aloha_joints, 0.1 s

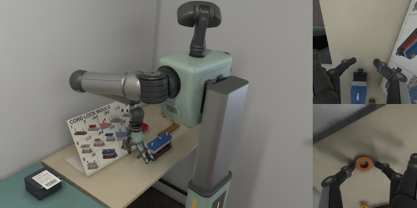R joints 74 44 -120 50 -51 15 -61, 562 -494 21, -1 1 -100, -97 24 1, 47, tips 0 -33 145, 23 102 129, 0 31 147, -23 102 129. L joints 82 18 -122 125 -65 -25 18, 295 86 93, 0 0 -100, 100 9 0, 42, tips 0 30 145, 23 -102 129, 0 -29 147, -23 -100 131. Torso joints 868. Base. Camera -600 1012 1018, 58 -69 -44, -74 -67 8
[1.437, 0.321, -2.135, 2.180, -1.127, -0.444, 0.317, 0.33, 0.000, 0.030, 0.145, 0.023, -0.102, 0.129, 0.000, -0.029, 0.147, -0.023, -0.100, 0.131, 1.300, 0.766, -2.088, 0.881, -0.882, 0.266, -1.064, 0.37, 0.000, -0.033, 0.145, 0.023, 0.102, 0.129, 0.000, 0.031, 0.147, -0.023, 0.102, 0.129, 0.868, 0.000, 0.000, 0.000]

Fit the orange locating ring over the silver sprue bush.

[1.436, 0.321, -2.135, 2.180, -1.127, -0.445, 0.318, 0.33, 0.000, 0.031, 0.145, 0.023, -0.102, 0.130, 0.000, -0.029, 0.147, -0.023, -0.103, 0.128, 1.296, 0.767, -2.087, 0.879, -0.876, 0.264, -1.064, 0.30, 0.000, -0.028, 0.145, 0.023, 0.102, 0.129, 0.000, 0.025, 0.147, -0.023, 0.102, 0.130, 0.868, 0.000, 0.000, 0.000]
